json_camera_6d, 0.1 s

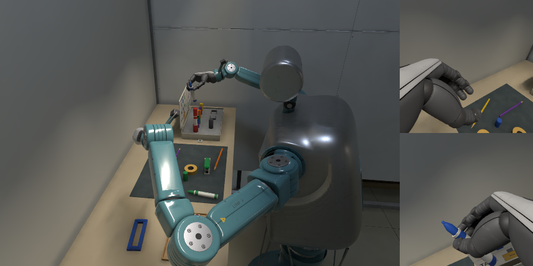R -39 -217 1404, -51 68 -52, -84 -26 49, 12, tips 15 31 124, 21 58 126, 4 59 125. L -143 31 960, 28 28 92, 92 19 -34, 29, tips 15 -25 124, 21 -69 126, 4 -69 125. Base. Camera 776, -1 -87 -50
{"right": {"position": [-0.039, -0.217, 1.404], "rotation": [-0.197, -0.684, -0.703, -0.835, -0.258, 0.486], "gripper": 0.012, "thumb": [0.015, 0.031, 0.124], "index": [0.021, 0.058, 0.126], "middle": [0.004, 0.059, 0.125]}, "left": {"position": [-0.143, 0.031, 0.960], "rotation": [0.271, -0.940, 0.207, 0.921, 0.191, -0.340], "gripper": 0.029, "thumb": [0.015, -0.025, 0.124], "index": [0.021, -0.069, 0.126], "middle": [0.004, -0.069, 0.125]}, "base": [0.000, 0.000, 0.000]}

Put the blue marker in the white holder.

{"right": {"position": [-0.020, -0.197, 1.447], "rotation": [-0.121, -0.786, -0.606, -0.817, -0.268, 0.511], "gripper": 0.000, "thumb": [0.017, 0.049, 0.119], "index": [0.020, 0.045, 0.121], "middle": [0.004, 0.054, 0.122]}, "left": {"position": [-0.144, 0.031, 0.961], "rotation": [0.271, -0.940, 0.207, 0.921, 0.190, -0.340], "gripper": 0.029, "thumb": [0.015, -0.025, 0.124], "index": [0.022, -0.069, 0.126], "middle": [0.004, -0.068, 0.125]}, "base": [0.000, 0.000, 0.000]}
